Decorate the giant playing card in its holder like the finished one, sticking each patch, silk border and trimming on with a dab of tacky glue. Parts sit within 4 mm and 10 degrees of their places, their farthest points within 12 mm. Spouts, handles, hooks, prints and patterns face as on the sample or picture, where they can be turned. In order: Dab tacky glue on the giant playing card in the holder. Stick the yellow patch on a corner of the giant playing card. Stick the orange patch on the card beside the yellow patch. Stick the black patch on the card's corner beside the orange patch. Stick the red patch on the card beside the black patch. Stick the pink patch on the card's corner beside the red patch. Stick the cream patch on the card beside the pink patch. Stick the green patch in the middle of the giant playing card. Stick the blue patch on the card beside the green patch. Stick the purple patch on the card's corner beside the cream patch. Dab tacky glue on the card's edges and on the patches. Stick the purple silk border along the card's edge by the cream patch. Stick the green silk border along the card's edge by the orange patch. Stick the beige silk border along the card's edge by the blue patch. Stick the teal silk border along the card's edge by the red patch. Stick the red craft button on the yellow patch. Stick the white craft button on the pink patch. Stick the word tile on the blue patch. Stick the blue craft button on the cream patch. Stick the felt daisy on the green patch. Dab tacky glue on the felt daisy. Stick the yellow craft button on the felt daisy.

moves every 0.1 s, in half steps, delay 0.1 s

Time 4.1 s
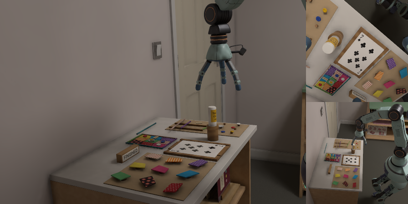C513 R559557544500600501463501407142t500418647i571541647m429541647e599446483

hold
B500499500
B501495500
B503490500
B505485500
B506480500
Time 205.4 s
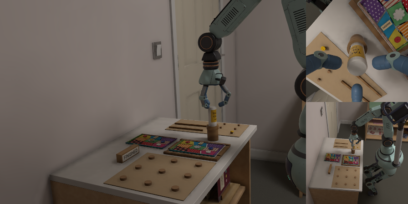C513 R554583563500600500402500519049t500467634i528516634m472517634e613464528

R500544500
R500524498
hold
R500500500
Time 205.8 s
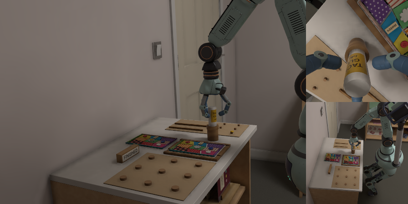C513 R554590563500600500402500519049t500467634i528516634m472517634e607466531

hold
hold
hold
Rt500505499i496498499m504498499
hold
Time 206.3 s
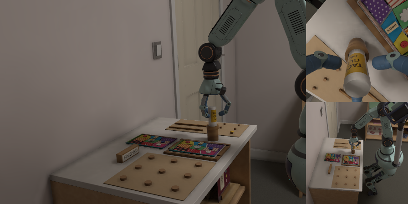C513 R554590563500600500402500519049t500467634i528516634m472516634e607466531

hold
Ri495497499m505497499
Rm505497499
Rt500508500i496497500
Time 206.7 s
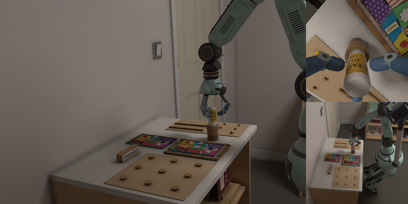C513 R554590563500600501402500519040t500472633i524514633m476514633e607466531

Rt500506500i496497500m505497500
Ri496498500m504497500
Rt500498499i499500500m504497500
Rt500499499i498499499m501499499
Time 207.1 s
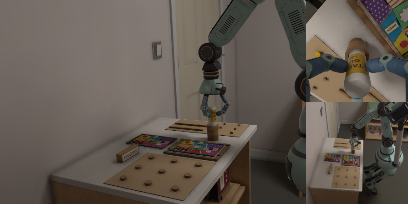C513 R554590563500600501402500519029t500477633i520511633m481511633e607466531

Rt500502498i496498497m504498497
Rt500504498i494497496m505498496
Rt500503499i495498498m504498498
Ri495497498m504498498
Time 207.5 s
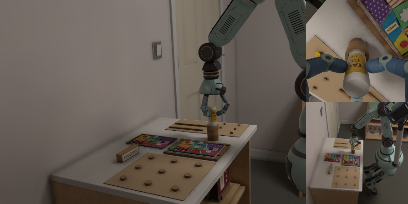C513 R554590563500600500402500519028t500477632i519511632m482510632e607466531

Rt500502499
hold
hold
R500480500
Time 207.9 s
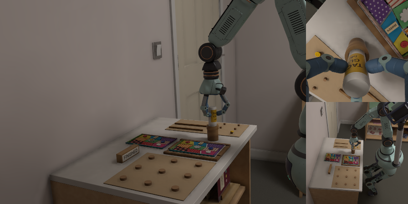C513 R554590563500600500402500519028t500477632i519511632m481510632e607466531

R500458500
R502442500
R500436498t500503498m505499497
R490442487i494497497m506498497
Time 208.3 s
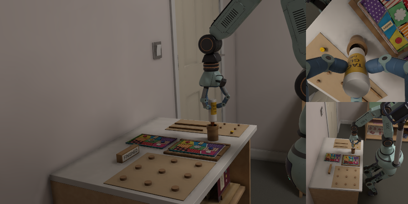C513 R554579563499600501402499519028t500477632i519511632m482510632e614464527

R479460473t500504498
R466486455i493497496m506497497
R455512440
R445532428
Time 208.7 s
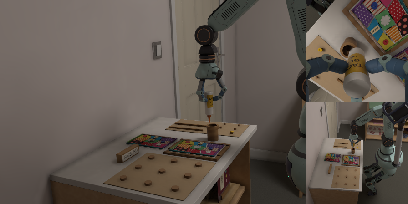C513 R548574556500600501402499519027t500478632i519511632m482510632e616463526

R442544422
R447548428
R457546442
R476542467
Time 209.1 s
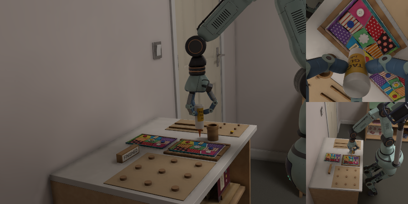C513 R536585539500600501402500519027t500477632i519511632m482510632e603467528

R492536487
R498520498
Ri494497497m505498498
R500492500t500502499i496498498m504499499
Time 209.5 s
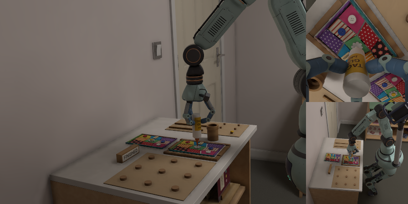C513 R535590537500600501402499519027t500477632i519511632m482510632e599468528

R500486500m504499498
R500488500
hold
hold
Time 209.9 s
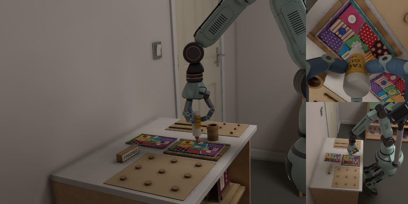C513 R535588537499600500402499519028t500477632i519511632m482510632e601468528

hold
R505484507
R512470516
R526462536
R539462554
